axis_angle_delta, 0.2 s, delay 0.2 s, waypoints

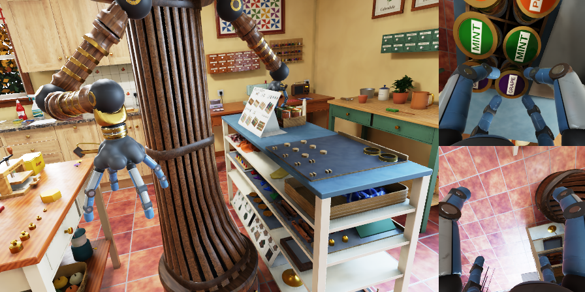R 375 -506 155, 0 0 -100, 0 100 0, 195, tips 0 -110 179, 109 0 179, 0 109 179, -109 0 179. L -118 875 125, 0 0 -100, 49 -87 0, 70, tips 0 45 179, 44 0 180, 0 -45 179, -44 0 179. Base. Camera 1030 -733 505, -71 62 -33, 68 73 -9

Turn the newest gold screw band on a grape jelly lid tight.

right position: 0.0 0.0 0.0; middle: 0.0 0.0 0.0
left position: 0.0 0.0 -0.1; rotation: 0.11 -0.51 0.85 0.3; gripper: 5.9; thumb: 0.0 -0.6 0.0; index: -0.6 0.0 0.0; middle: 0.0 0.6 0.0; ring: 0.5 0.0 0.0
base: 0.0 0.0 -0.1
